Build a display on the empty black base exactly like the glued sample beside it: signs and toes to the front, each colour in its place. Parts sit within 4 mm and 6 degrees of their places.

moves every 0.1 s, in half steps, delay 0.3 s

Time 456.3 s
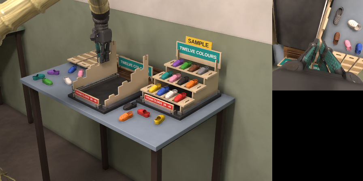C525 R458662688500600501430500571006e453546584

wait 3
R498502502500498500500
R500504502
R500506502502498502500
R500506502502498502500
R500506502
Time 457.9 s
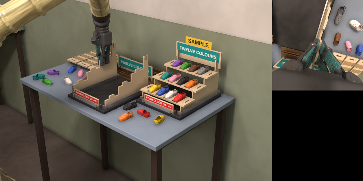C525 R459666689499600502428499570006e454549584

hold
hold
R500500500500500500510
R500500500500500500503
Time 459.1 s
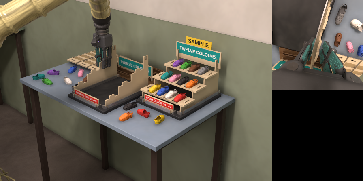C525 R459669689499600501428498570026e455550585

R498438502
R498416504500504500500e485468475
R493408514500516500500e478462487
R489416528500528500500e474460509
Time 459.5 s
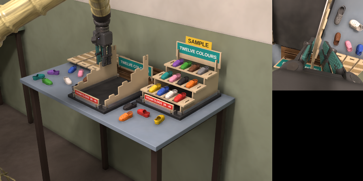C525 R459664689499600501428499570026e454549584

R484436549500536500500
R478458563498538500500
R473478573498538500500
R471496577500538500503
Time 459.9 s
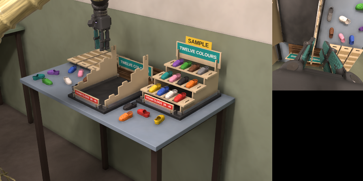C525 R457646693500600502439498580026e449541582

R473510577500538500500
R473518577500538500500e477500583
R471522577500538500500e477506583
R471528575500538500500e475506583
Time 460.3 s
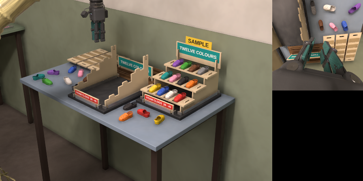C525 R452642709500600501465499594029e443535597

R473530573502538498500e473508581
R473532571502538498500
R473534571500538500500
R475534571500538500500
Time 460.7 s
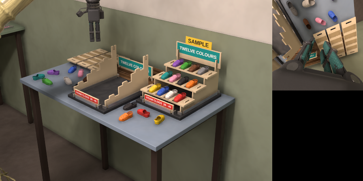C525 R446647725500600501493499600029e438536616

R473538571500540500500
R473536571502538498500
R473536571502538498500
R475538569500538500500
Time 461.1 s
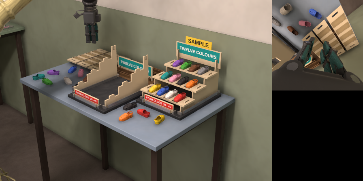C525 R441654739500600500518500598029e431539634

R475540567500538500500
R475542569502538498500
R473544569502538498500
R473548565500534498500e468552563
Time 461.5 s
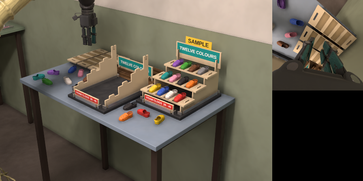C525 R436662754500600500546500589029e423545650

R480552551500522500500
R489550534502508500500
R495534516
R498516504
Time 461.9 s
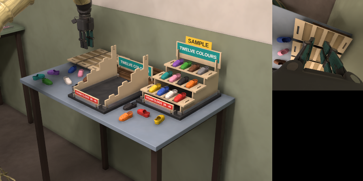C525 R430673770500600500570500572029e415555665

R500504500
hold
hold
hold
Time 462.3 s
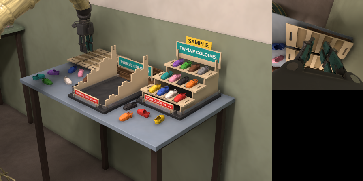C525 R429679774500600500571500571029e414562670

hold
R506510504
R512520510
R508530508
R502532502
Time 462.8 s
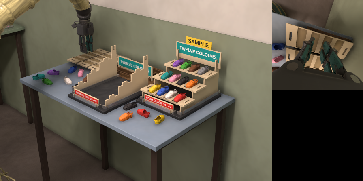C525 R429679774500600501571499571029e414562670

R500520500
R500508500
hold
hold
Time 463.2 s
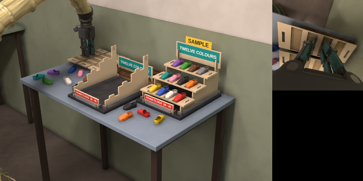C525 R430685775500600500571500571029e414567672

R500500500500500500479
hold
hold
hold
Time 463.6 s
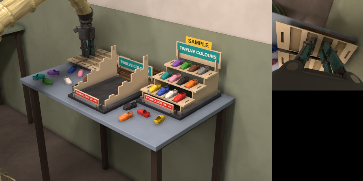C525 R430686775500600501571499571029e415567672

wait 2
R498486500
R498470496
R497446480
R492432460
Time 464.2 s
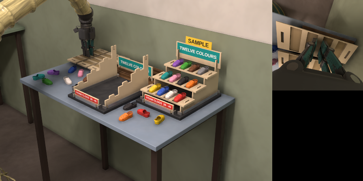C525 R430686775500600500571499571016e415568672

R489428434
R485438411
R488448399
R490456394498502500500e511420420
